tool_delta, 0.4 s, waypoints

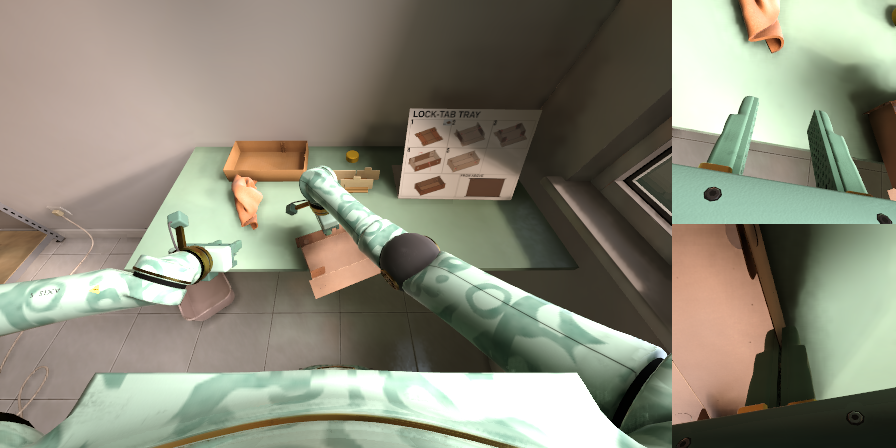R -27 587 395, 7 100 2, -38 1 92, 0. L -265 475 277, 1 71 71, 100 -1 -1, 39. Base. Head 0 54. Camera 1393, 0 81 58, 100 0 0

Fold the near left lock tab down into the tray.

R481502502503500534501 L500500500 B500500500
